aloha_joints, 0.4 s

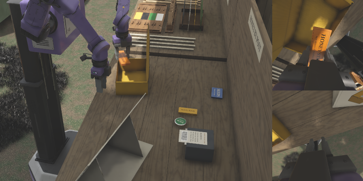R joints 153 25 9 138 -52 -36 69, 344 -232 162, 0 0 -100, -9 -100 0, 27. L joints 130 25 37 132 -66 -51 39, 341 121 137, 0 0 -100, -86 -50 0, 49. Torso joints 813. Base. Camera 803 -1419 1011, -20 80 -56, 97 24 0
[2.268, 0.434, 0.645, 2.307, -1.150, -0.888, 0.680, 0.52, 2.671, 0.440, 0.162, 2.416, -0.906, -0.624, 1.197, 0.28, 0.813, 0.000, 0.000, 0.000]

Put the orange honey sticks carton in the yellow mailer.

[2.145, 0.401, 0.662, 2.202, -1.209, -0.888, 0.467, 0.48, 2.670, 0.440, 0.163, 2.415, -0.905, -0.625, 1.197, 0.28, 0.813, 0.000, 0.000, 0.000]
